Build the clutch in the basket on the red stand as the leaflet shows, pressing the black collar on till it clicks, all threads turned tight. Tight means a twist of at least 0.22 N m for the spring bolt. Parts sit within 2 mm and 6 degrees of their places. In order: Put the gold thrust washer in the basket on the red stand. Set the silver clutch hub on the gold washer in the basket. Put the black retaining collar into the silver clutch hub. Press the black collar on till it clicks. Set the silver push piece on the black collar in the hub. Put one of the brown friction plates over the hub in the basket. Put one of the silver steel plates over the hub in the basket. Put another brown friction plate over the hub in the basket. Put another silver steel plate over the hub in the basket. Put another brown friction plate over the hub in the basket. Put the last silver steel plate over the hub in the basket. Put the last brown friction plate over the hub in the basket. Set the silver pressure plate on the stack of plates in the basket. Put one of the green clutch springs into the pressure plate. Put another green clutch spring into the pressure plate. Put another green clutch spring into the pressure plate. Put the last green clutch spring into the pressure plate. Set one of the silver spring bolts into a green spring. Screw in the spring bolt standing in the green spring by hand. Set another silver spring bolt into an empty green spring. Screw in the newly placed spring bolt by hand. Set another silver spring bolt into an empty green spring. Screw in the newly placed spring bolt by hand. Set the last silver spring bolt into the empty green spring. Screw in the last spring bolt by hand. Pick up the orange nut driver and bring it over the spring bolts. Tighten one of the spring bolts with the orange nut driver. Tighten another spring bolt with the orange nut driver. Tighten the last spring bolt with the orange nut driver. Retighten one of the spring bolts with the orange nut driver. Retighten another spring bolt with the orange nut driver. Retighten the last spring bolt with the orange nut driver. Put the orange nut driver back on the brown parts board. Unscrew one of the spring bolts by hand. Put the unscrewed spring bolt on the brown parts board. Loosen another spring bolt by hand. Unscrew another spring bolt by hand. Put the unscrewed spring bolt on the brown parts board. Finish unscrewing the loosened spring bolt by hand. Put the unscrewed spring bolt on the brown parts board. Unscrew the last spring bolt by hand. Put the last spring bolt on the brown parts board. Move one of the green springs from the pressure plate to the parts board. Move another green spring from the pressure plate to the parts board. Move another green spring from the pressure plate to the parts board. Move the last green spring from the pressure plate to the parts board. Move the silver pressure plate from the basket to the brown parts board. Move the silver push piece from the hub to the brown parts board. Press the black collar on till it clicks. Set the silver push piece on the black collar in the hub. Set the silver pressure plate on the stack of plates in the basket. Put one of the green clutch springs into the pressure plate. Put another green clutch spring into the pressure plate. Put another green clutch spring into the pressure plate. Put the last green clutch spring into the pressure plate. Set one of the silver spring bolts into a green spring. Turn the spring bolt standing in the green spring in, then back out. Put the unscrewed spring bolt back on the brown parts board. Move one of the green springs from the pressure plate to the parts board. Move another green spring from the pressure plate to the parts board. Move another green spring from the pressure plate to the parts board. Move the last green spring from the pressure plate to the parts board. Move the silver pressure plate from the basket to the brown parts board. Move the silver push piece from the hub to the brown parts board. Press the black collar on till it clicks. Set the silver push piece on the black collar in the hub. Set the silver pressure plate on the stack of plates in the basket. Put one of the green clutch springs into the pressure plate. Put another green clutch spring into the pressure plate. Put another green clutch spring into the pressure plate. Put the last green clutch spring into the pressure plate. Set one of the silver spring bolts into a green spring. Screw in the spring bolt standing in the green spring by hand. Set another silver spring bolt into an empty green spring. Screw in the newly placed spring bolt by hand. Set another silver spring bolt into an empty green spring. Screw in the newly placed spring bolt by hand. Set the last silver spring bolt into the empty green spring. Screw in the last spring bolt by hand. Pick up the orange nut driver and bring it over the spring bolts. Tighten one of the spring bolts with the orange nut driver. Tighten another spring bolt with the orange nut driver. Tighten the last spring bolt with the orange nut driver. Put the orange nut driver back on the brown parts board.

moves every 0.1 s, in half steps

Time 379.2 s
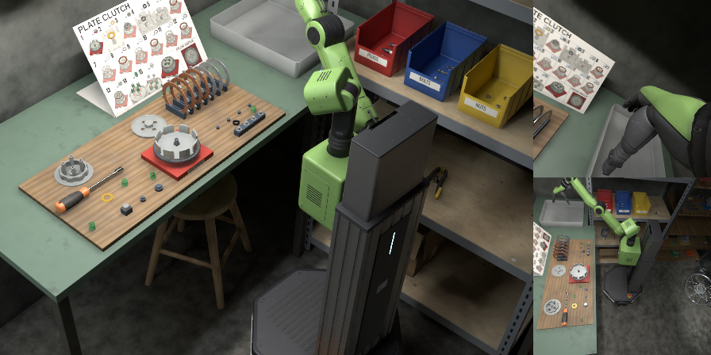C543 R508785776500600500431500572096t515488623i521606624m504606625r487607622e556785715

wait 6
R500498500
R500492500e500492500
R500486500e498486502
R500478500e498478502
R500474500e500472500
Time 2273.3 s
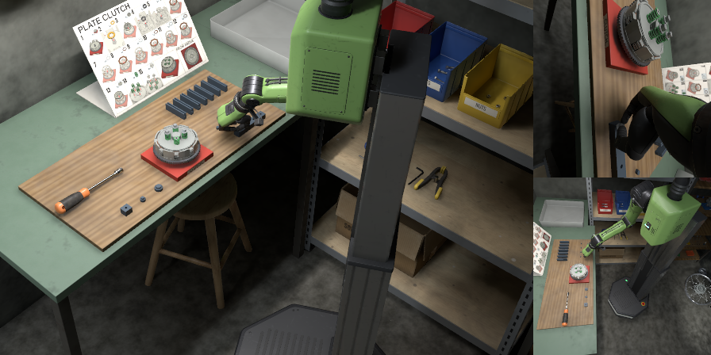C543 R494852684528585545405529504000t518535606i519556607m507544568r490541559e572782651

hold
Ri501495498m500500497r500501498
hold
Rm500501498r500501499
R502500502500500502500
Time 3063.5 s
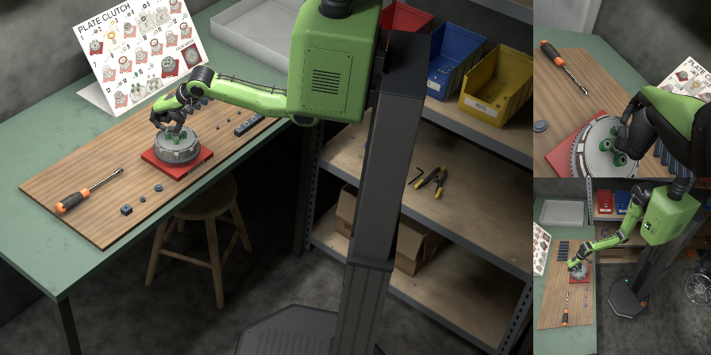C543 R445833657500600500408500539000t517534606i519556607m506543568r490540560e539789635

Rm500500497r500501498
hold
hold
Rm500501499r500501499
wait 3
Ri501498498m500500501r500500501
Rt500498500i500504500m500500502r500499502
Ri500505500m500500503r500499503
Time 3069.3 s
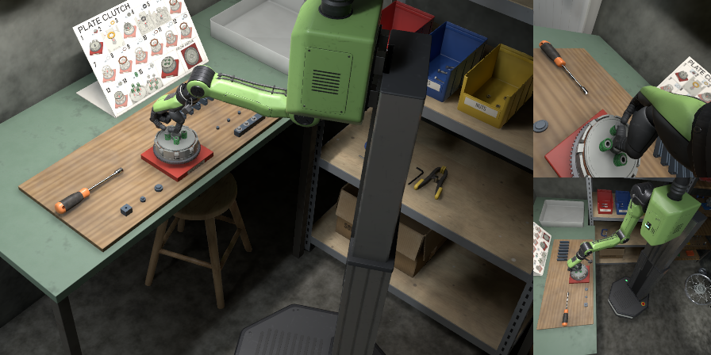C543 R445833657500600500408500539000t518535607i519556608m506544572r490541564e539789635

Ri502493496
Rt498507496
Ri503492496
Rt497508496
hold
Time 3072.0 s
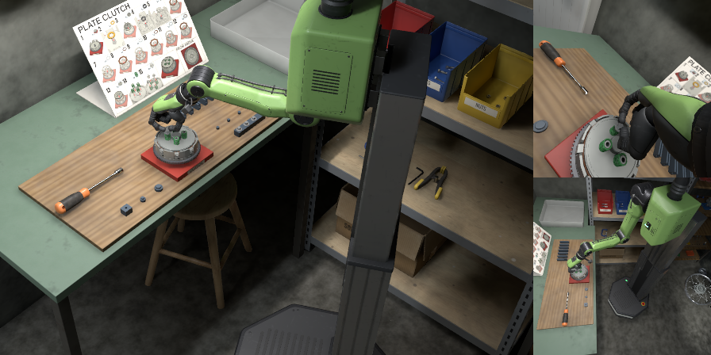C543 R445833657500600500408500539000t513536607i523554608m506544572r490541564e539789635

Rt496499499i504501499
Ri504503499
Rt499497500i501504500
Rt504497500i496505500
Rt508497500i492504500
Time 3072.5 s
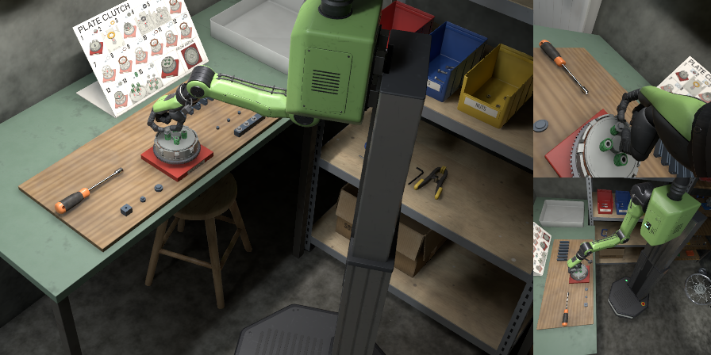C543 R445833657500600500408500539002t510534606i526558607m506544572r490541564e539789635

Rt510498500i492502500
Rt507500500i496499500
Rt503503499i499495499
Rt500507498i501491498
Rt500508498i501491498
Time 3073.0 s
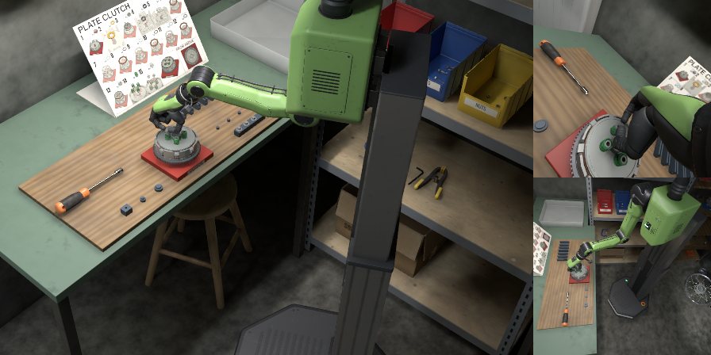C543 R445833657500600500408500539001t520534605i519556607m506544572r490541564e539789635

Rt498507498i501493498
Ri501493497
Rt498507497i502493496
Rt497507497
Rt497508496
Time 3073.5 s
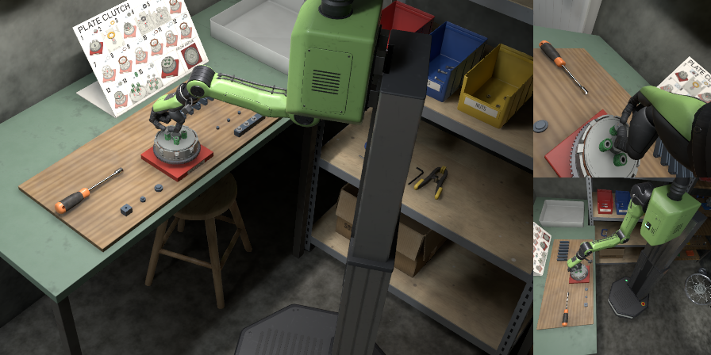C543 R445833657500600500408500539000t516535607i520556608m506544572r490541564e539789635

Ri502492496
Rt499509497
Rt500509497
Ri498492497
Rt496499500i502500500
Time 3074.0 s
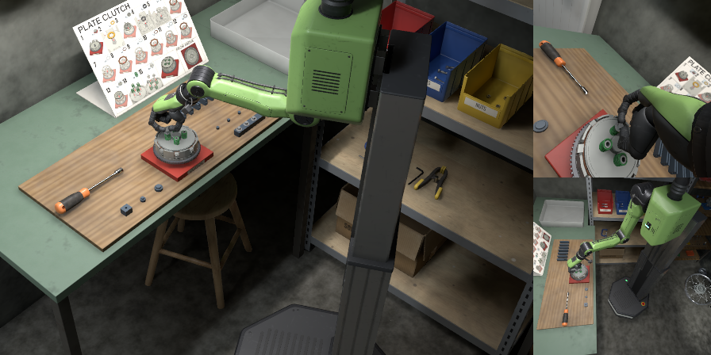C543 R445833657500600500408500539000t512537607i524554608m506544572r490541564e539789635

Rt495498499i503503499
Rt497498499
Rt502497499i499505500
Rt507497500i494504501
Rt510497500i491503500
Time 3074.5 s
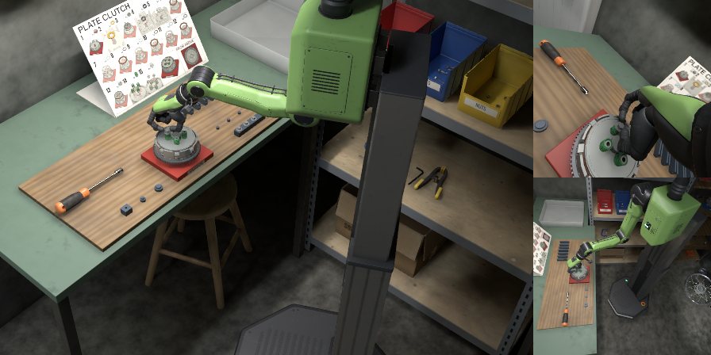C543 R445833657500600500408500539003t514533606i523560608m506544572r490541564e539789635

Rt508499500i494501500
Rt504502499i497497499
Rt501506498i500492498
Rt500508498i501490497
Rt498507499
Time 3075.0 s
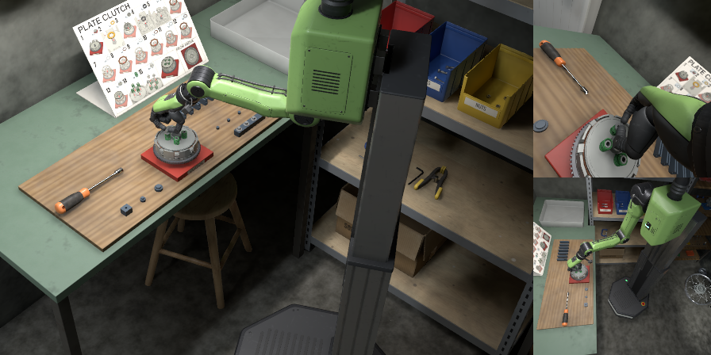C543 R445833657500600500408500539001t519534606i519556607m506544572r490541564e540789635

Rt498507498
Ri502493497
Rt498507497
hold
Rt498508496i502492496
Rt498509496
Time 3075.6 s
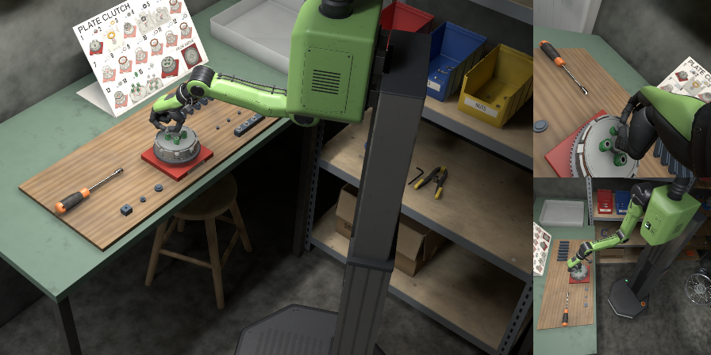C543 R445833657500600500408500539000t516535607i521556608m506544572r490541564e539789635

hold
Ri499492496
Rt497501500i502499500
Rt496499500i504502500
Rt496498499i503503500
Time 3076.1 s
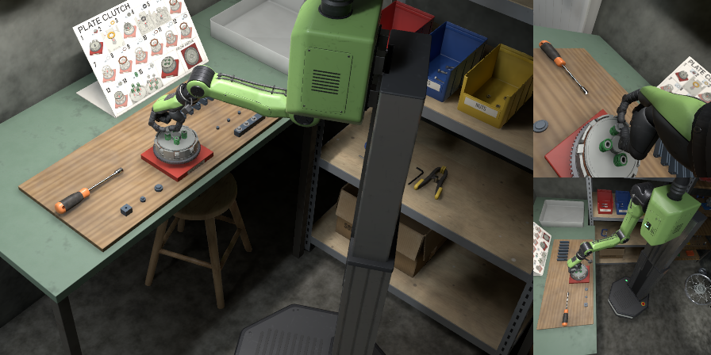C543 R445833657500600500408500539000t511536607i526554608m506544572r490541564e539789635

Rt500497499i500504500
Rt505497500i495504500
Rt509497500i492504500
Rt509498500i493503500
Rt505501499i496499499
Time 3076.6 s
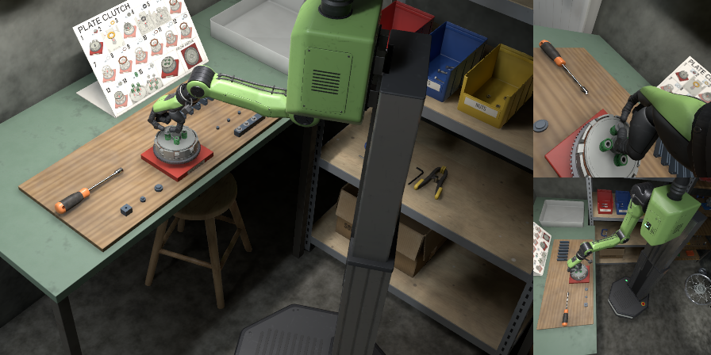C543 R445833657500600500408500539005t518532606i520560608m506544572r490541564e539789635

Rt502504499i499494499
Rt500508498i501490497
Rt498508498i501491497
hold
hold
Rt499507497i502493497
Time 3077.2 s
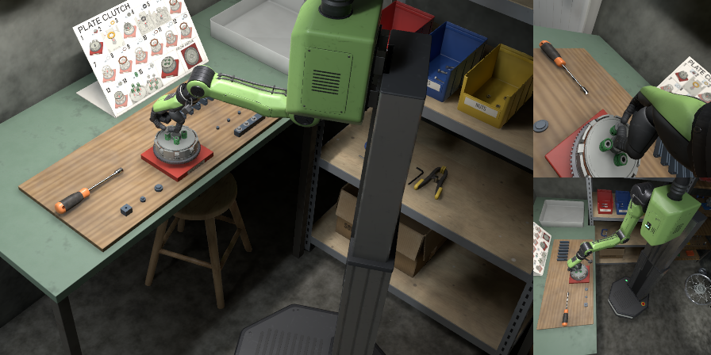C543 R445833657500600500408500539000t518535606i519556608m506544572r490541564e539789635

Rt498507497
Rt498508496i503492496
Rt498508496
Rt498509496i501492496
Ri499492496
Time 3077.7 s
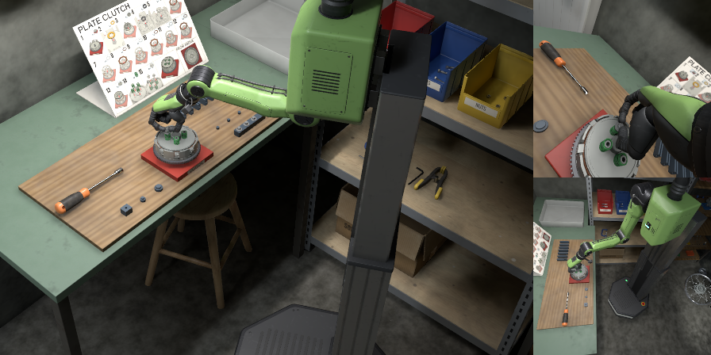C543 R445833657500600500408500539000t515536607i524555608m506544572r490541564e539789635

Rt496502500i501498500
Rt496499500i503501500
Rt496498499i504503500
Rt498498499i502504500
Rt503497500i497504500
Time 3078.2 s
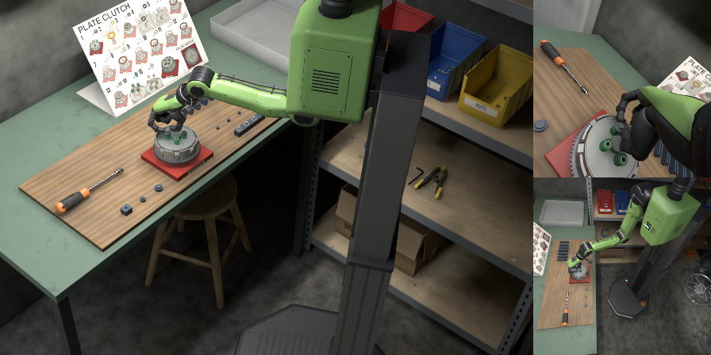C543 R445833657500600500408500539000t509535606i528556608m506544572r490541564e539789635

Rt508497500i493504500
Rt510498500i492503500
Ri494500500
Rt503503499i498496499
Rt501506498i501492497
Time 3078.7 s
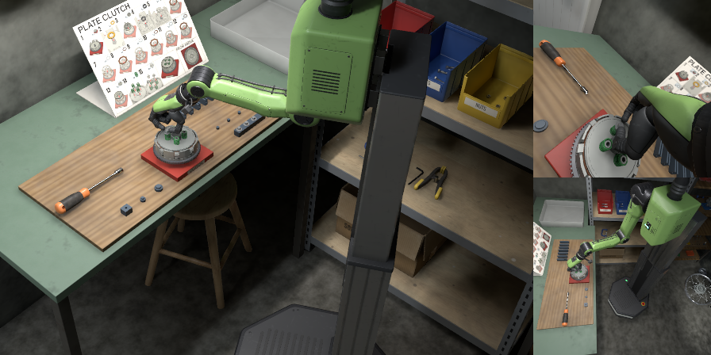C543 R445833657500600500408500539003t519533606i518559608m506544572r490541564e540789635

Rt500508498i501490497
Rt499507498i501493498
Rt498507497
Ri502493497
Rt498507496i502493496
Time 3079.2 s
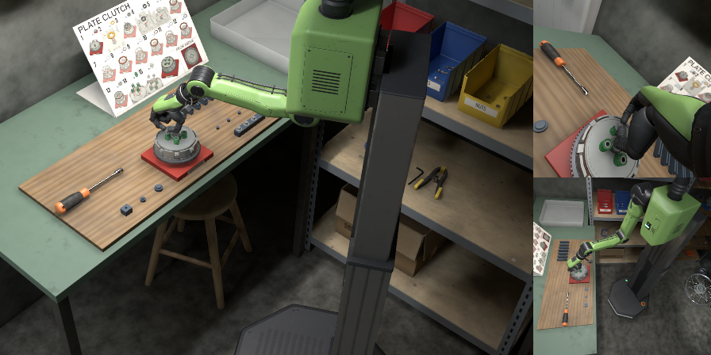C543 R445833657500600500408500539000t518535606i519556608m506544572r490541564e539789635

Rt498508497
Rt498508497i502492496
Rt498509497
Rt498509497
hold
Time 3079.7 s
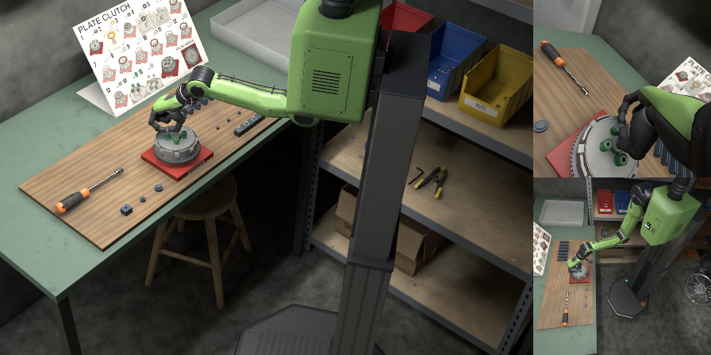C543 R445833657500600500408500539000t514536607i524554608m506544572r490541564e539789635

Rt496500500i501500500
Rt495498499i503503500
Rt497498499
Rt501497499i500505500
Rt507497500i495504500
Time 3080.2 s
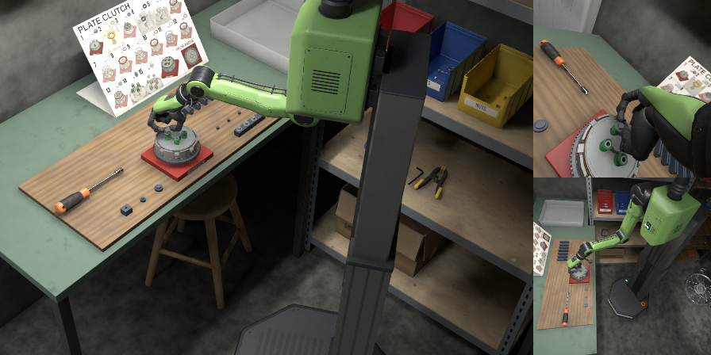C543 R445833657500600500408500539001t509535606i527557608m506544572r490541564e539789635

Rt510497500i492503500
Rt508499500i493501500
Rt504502499i496498499
Rt501505499i499493499
Rt500508498i501490497
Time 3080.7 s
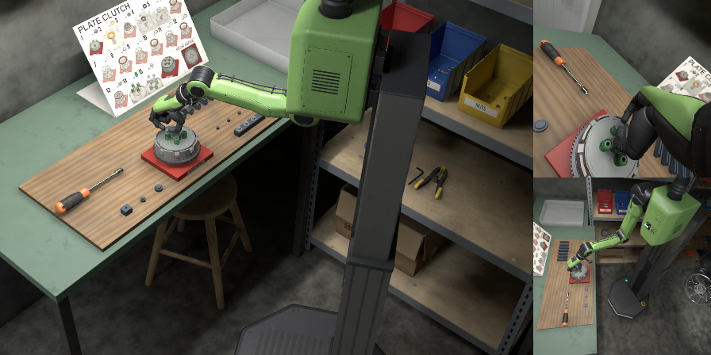C543 R445833657500600500408500539002t519534605i518558607m506544572r490541564e540789635

Rt499507498
hold
Rt498507497
Ri502493496
Rt498507497
Rt498508497i503492497
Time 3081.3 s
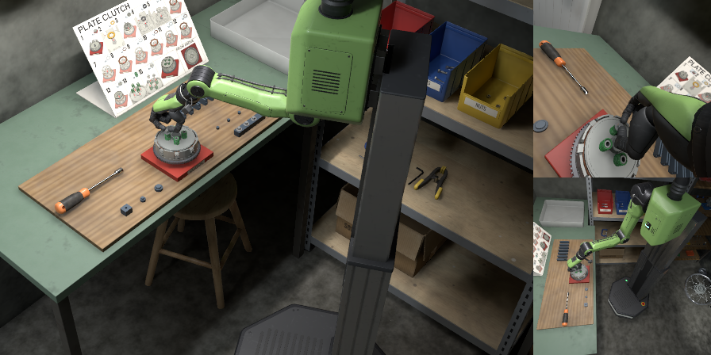C543 R445833657500600500408500539000t517535607i520556608m506544572r490541564e540789635

Rt497508497
Rt498509497
Ri500492496
Rt497501499i502499499
Rt496499499i503501499
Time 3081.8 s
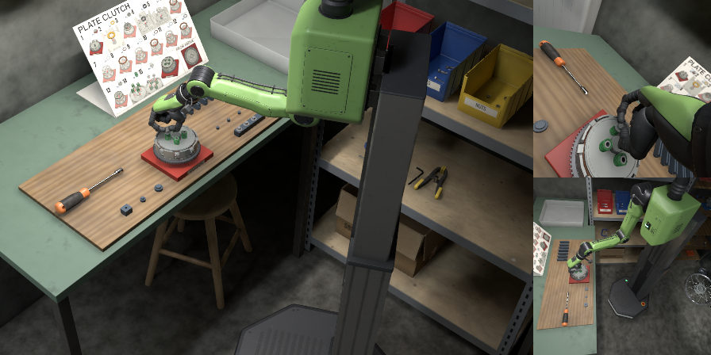C543 R445833657500600500408500539000t511537607i525554608m506544572r490541564e539789635

Rt496498499i503504500
Rt499497500i501504500
Rt504497500i496505500
Rt508497500i492504500
Rt510498500i492503500
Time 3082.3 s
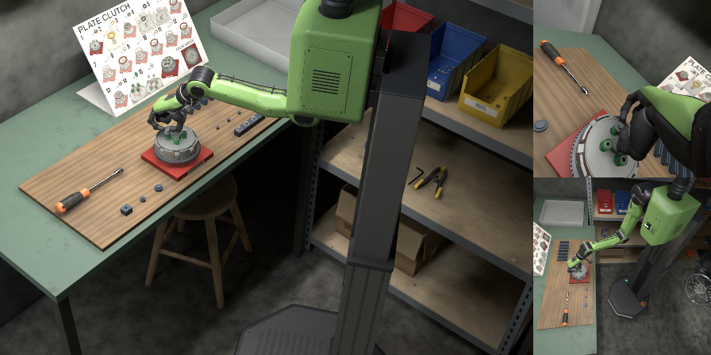C543 R445833657500600500408500539004t515533606i521560608m506544572r490541564e539789635

Rt507500500i496499500
Rt503504499i499494499
Rt500507498i501491498
Rt500508497i501491497
Rt498507498
Rt498507497i501493497
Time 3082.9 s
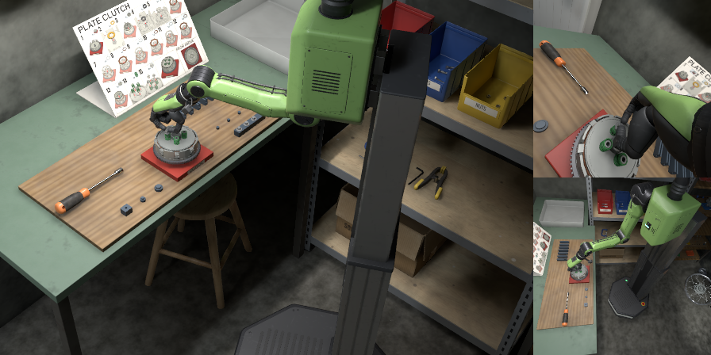C543 R445833657500600500408500539000t518535607i519556608m506544572r490541564e539789635

Rt498507497
Rt497507496i502493496
Rt498508496i503492496
Rt498508497
Rt498509497
hold
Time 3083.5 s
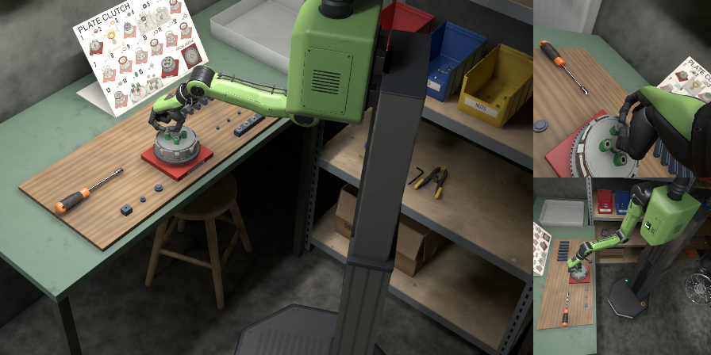C543 R445833657500600500408500539000t514536607i523555608m506544572r490541564e539789635

Ri499492496
Rt497500500i503500500
Rt496498499i505502500
Ri503504500
Rt502497499i499505500
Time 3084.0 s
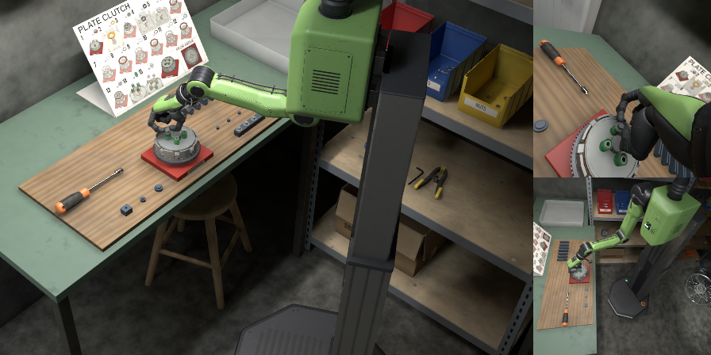C543 R445833657500600500408500539000t509535606i528556608m506544572r490541564e539789635

Rt507497500i493504500
Rt510497500i491503500
Rt508499500i494501500
Rt504502499i497497499
Rt501506499i500492498
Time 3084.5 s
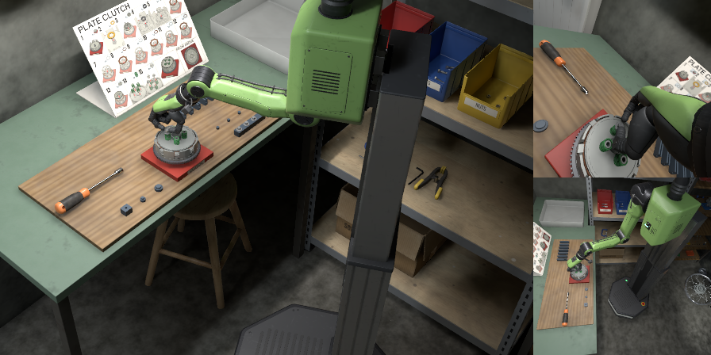C543 R445833657500600500408500539004t520533606i519560607m506544572r490541564e539789635

Rt500508498i501490497
Rt498507498
Ri501493497
Rt498507497i502493497
Rt498507497
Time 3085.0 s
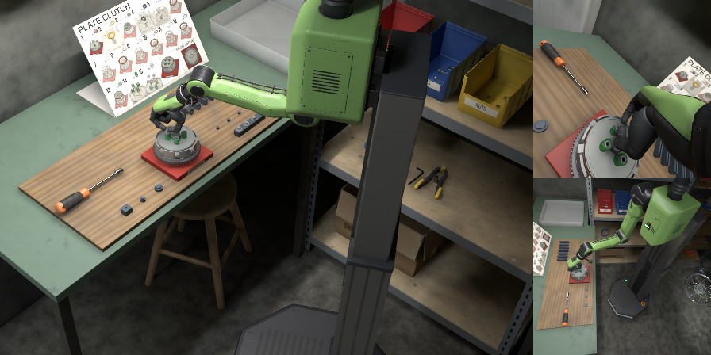C543 R445833657500600500408500539000t518535606i519556608m506544572r490541564e539789635

Rt498508497
Rt498508496i502492496
Rt498509496
Rt498509496
Ri499492496
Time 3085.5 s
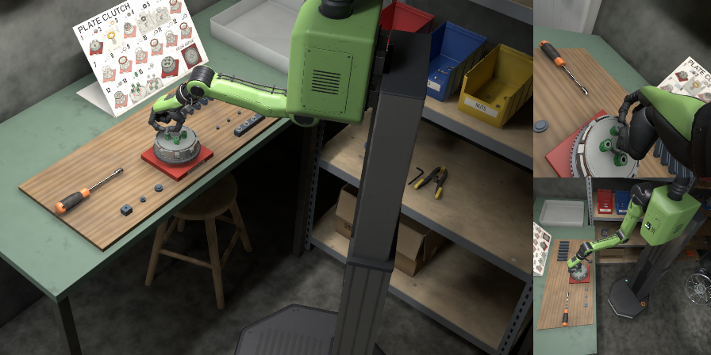C543 R445833657500600500408500539000t514535607i524555608m506544572r490541564e539789635

Rt496501499i502499499
Rt495499499i503502499
Ri503503500
Rt500497500i500504500
Rt506497500i496504500
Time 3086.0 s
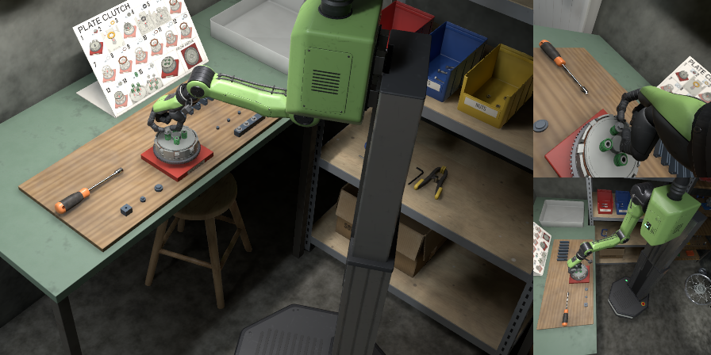C543 R445833657500600500408500539001t510534606i526557607m506544572r490541564e539789635

Rt509497500i492504500
Rt509498500i493503500
Rt506501500i496499500
Rt502504499i499494499
Rt500508498i501490498
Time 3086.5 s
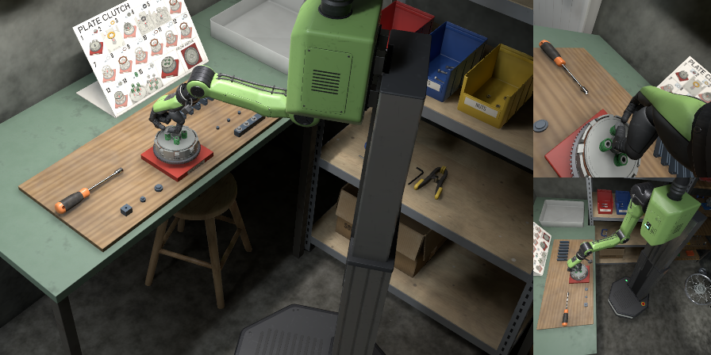C543 R445833657500600500408500539001t520534606i519557607m506544572r490541564e540789635

Rt498508498i501491498
hold
Ri501493497
hold
Rt498507496i502493496
hold
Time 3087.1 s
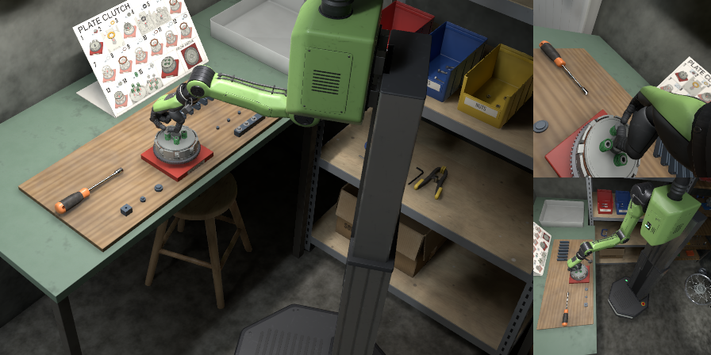C543 R445832657500600500408500539000t518535607i519556608m506544572r490541564e539789635

hold
Rt499508497
Rt499508497i501493496
Rt500507497i501494497
Rt500503498i502497498
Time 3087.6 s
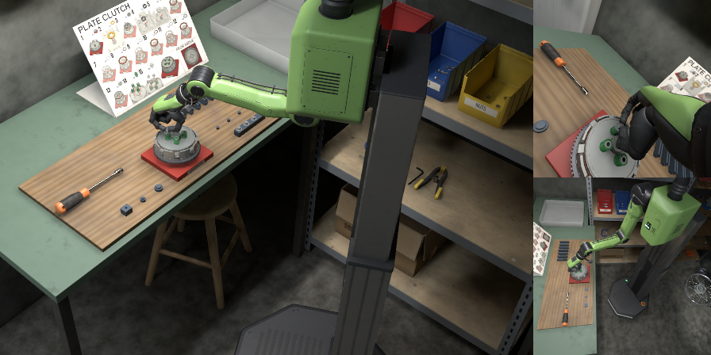C543 R445833657500600500408500539000t515536606i521555608m506544572r490541564e539789635

Rt499499499i503502499
Rt498497500i503504500
Rt499497500i501504500
Rt501498500i498503500
Rt503499500i496502500
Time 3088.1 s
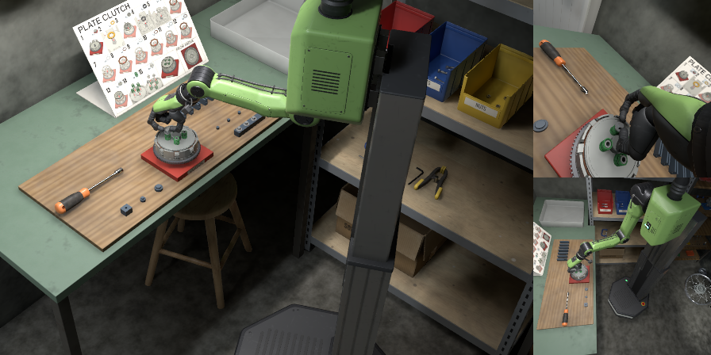C543 R445833657500600500408500539003t514533606i523559607m506544572r490541564e540789635

Rt504499500
Rt499500500i501500500
Rt500499500i499501500m500500501r500499501
Rt501499501i497502501m500500502r500499502
Rt502500501
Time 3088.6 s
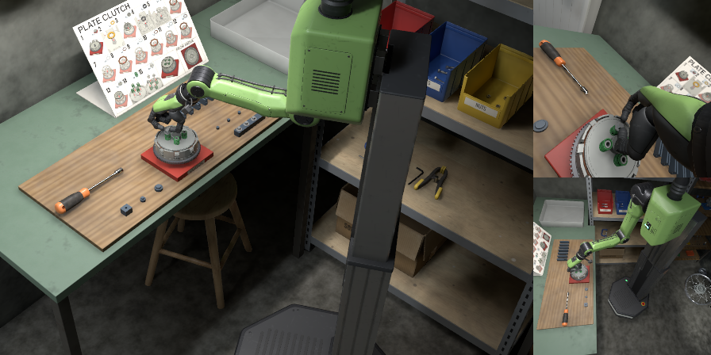C543 R445833657500600500408500539005t516532606i520561608m506544573r490540565e539789635

Ri498501500
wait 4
R500500498
hold
hold
hold
Rt500505500i500495500
hold
Ri500495500
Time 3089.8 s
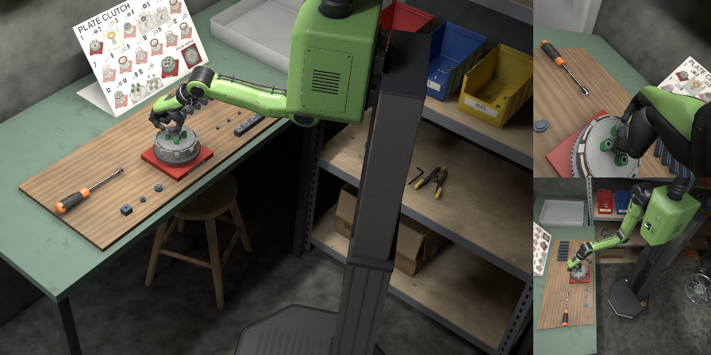C543 R445833657500600500408500539001t517535607i518559608m506544574r490540566e540789634

Rt501498500i501495500
Ri501495500
Rt500499499i500499499
Rt500504498i500499498m500500498r500500498
Rt500504497i500499498m500500497r500500497
